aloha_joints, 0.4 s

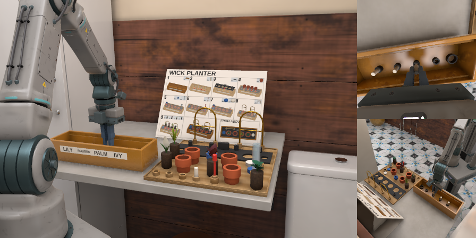R joints -39 25 -7 110 3 45 13, 452 256 68, 0 -1 -100, 30 -95 1, 11. Torso joints 492. Camera -190 -641 427, 72 65 -25, 67 -75 -2
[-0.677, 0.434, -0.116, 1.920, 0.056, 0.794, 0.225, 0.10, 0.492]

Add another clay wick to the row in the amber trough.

[-0.675, 0.442, -0.115, 1.926, 0.057, 0.780, 0.222, 0.00, 0.491]
